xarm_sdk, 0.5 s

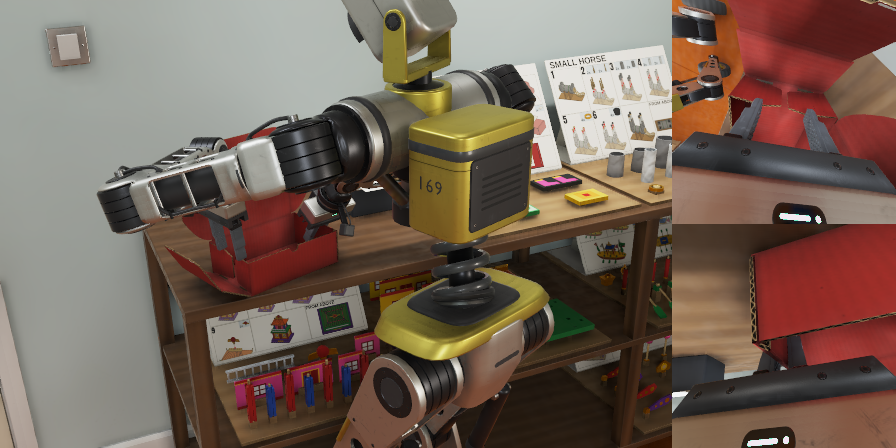R 457 -105 38, 58 -1 -82, 2 100 1, 10. L 449 109 80, 1 -14 -99, 100 0 1, 58. Base. Camera -781 866 718, 71 -59 -38, -66 -75 -4
right.set_servo_cartesian([457.1, -105.5, 37.6, 179.4, 35.3, 178.4])
right.set_gripper_position(78)
left.set_servo_cartesian([449.2, 109.4, 80.1, 179.2, 8.2, 89.8])
left.set_gripper_position(452)
base.move(0.0, 0.0, 0.0)

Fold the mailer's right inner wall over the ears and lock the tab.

right.set_servo_cartesian([458.6, -107.5, 8.0, 180.1, 35.1, 178.6])
right.set_gripper_position(68)
left.set_servo_cartesian([448.7, 110.7, 71.3, 180.0, 7.8, 90.1])
left.set_gripper_position(459)
base.move(0.0, 0.1, 0.0)
